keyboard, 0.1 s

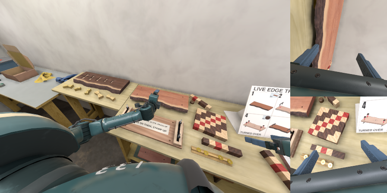R 493 403 188, -5 77 64, 100 1 7, 110. L 74 439 482, 32 35 88, 14 -94 32, 98. Base. Camera 576, 0 66 75, 100 0 0

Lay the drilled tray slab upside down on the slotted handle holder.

L> f11 w2 x6
